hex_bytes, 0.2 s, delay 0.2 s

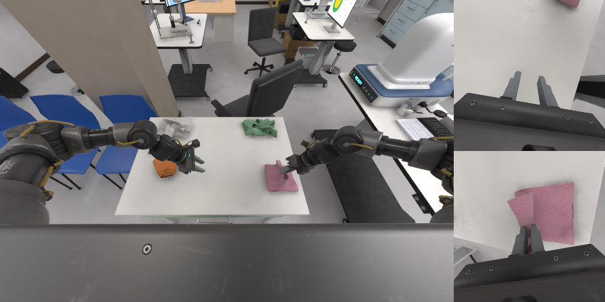R 271 657 301, -43 90 3, 90 43 6, 8. L -116 624 311, 51 86 8, 16 0 -99, 34. Base. Camera 1543, 0 85 53, 100 0 0

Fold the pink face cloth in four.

7F68E283E8C280C816F54800800800800800800B05800800800
